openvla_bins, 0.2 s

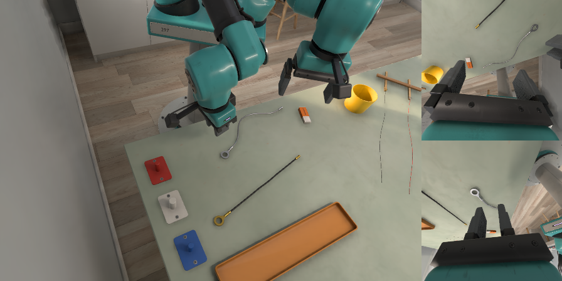R 17 -40 648, 10 45 89, -56 -71 42, 26. L 212 -113 581, -10 58 81, -99 -17 0, 94. Camera 596, 10 -58 -81

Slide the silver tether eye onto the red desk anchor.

146 139 141 134 114 104 70 128 128 128 128 128 128 255
